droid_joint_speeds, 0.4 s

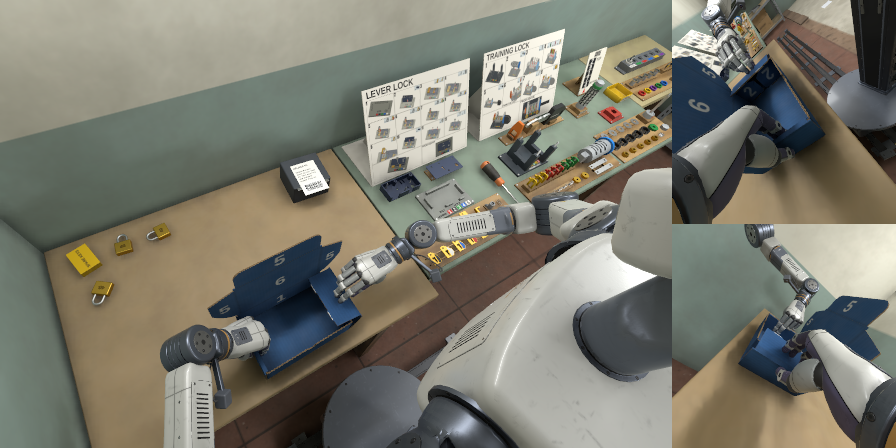R joints 15 48 -60 110 103 -25 -73, 349 -34 65, 9 50 -86, 15 85 51, 31, tips 17 47 122, 21 93 125, 4 93 125, -12 71 108, -23 54 93. L joints 16 49 -36 99 86 -74 -79, 398 233 40, 1 0 -100, 20 98 0, 6, tips 16 -39 126, 23 -60 128, 8 -60 131, -9 -38 58, -21 -38 55. Torso joints 798. Base. Camera 197 306 934, 32 -43 -84, -67 -73 12

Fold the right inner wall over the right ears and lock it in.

[0.41, -0.18, -0.39, 0.04, -1.31, -0.12, 1.45, 0.67, 0.000, 0.000, -0.002, 0.000, 0.000, 0.000, 0.002, 0.001, 0.000, 0.000, 0.011, 0.012, 0.001, 0.007, 0.010, 0.00, 0.00, 0.00, 0.00, 0.00, 0.00, 0.00, 1.00, 0.000, 0.000, 0.000, 0.000, 0.000, 0.000, 0.000, 0.000, 0.000, 0.000, 0.000, 0.000, 0.000, 0.000, 0.000, 0.000, 0.000, 0.000, 0.000]
